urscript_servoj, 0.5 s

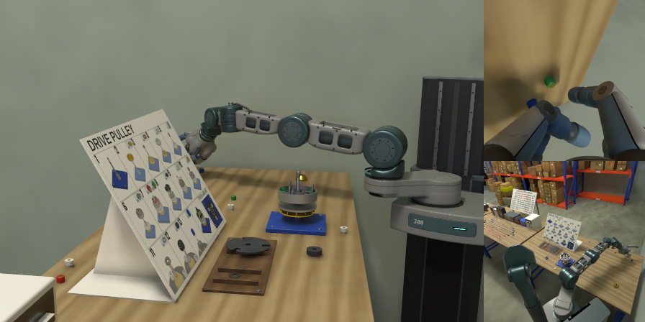R joints 49 32 75 18 31 40 3, 133 -839 53, -30 -66 -68, -28 -62 73, 53, tips 0 29 121, 20 0 158, 0 100 154, -20 0 158. Torso joints 532. Base. Camera 1741 345 473, -84 -50 -21, -52 86 1
servoj([0.8550, 0.5639, 1.3174, 0.3224, 0.5484, 0.6939, 0.0489])
rq_move(171)
set_thumb([0.000, 0.029, 0.121])
set_index([0.020, 0.000, 0.158])
set_middle([0.000, 0.100, 0.154])
set_ring([-0.020, 0.000, 0.158])
set_torso([0.532])
set_base([0.000, 0.000, 0.0000])

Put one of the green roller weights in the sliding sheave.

servoj([0.8241, 0.6042, 1.3690, 0.3254, 0.5151, 0.6474, 0.0837])
set_middle([0.000, 0.101, 0.154])
set_base([0.000, 0.000, -0.0002])
